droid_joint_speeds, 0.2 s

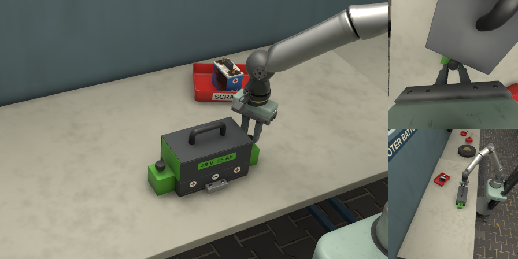R joints 21 36 55 111 -37 53 -68, 476 174 923, 0 0 -100, 86 51 0, 24. Torso joints 495. Camera -519 916 1918, 68 -39 -63, -45 -89 6

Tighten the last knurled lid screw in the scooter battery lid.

[-0.36, -0.28, -0.54, 0.04, 0.47, -0.22, 1.88, 0.83, 0.000]
